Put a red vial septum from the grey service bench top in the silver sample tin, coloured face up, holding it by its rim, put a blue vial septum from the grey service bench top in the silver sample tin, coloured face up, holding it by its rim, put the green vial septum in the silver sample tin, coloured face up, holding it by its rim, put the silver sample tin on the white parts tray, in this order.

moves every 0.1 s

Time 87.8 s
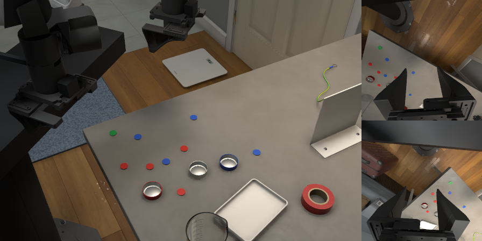C544 R434639395500600500539500592075 L486640461500600500541500591075

L500500500500500500478
R502499494500496498500 L504501494498502497500
R504497485499489495500 L509502484494505492464
R506496472499482493500 L515510470491507489500
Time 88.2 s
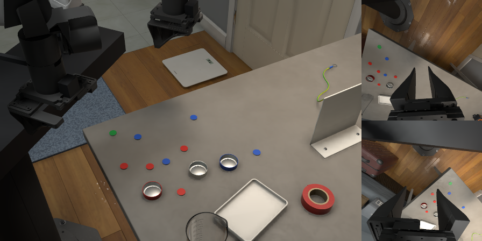C544 R434640394501600500536500593075 L487640460502600499542500591030

R507495456499477491500 L518522455490508489500
R507493446500476490500 L520529441490510489500
R506492444501476490500 L522534431490510490500
R504493449501478492500 L523542425491511492500
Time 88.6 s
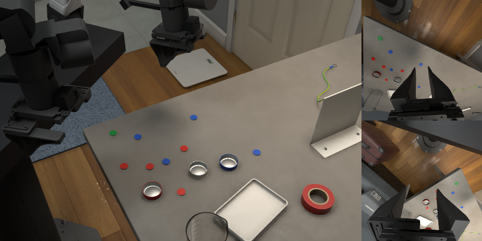C544 R435639380507600501520498598075 L491647446511599491552502586030

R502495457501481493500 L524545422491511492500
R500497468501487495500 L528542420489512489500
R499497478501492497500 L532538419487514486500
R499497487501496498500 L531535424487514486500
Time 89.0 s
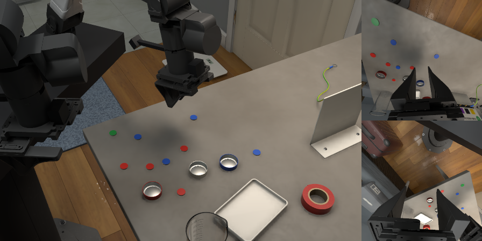C544 R435639369509600501510498599075 L496660426516597484562503578030

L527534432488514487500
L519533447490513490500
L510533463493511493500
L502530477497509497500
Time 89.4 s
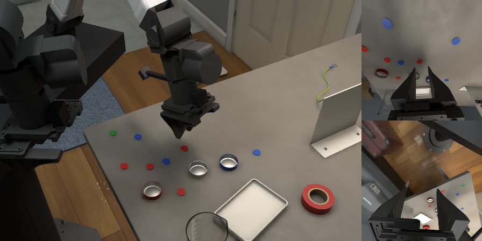C544 R435639369509600501509498600075 L501669412522594475570503571030

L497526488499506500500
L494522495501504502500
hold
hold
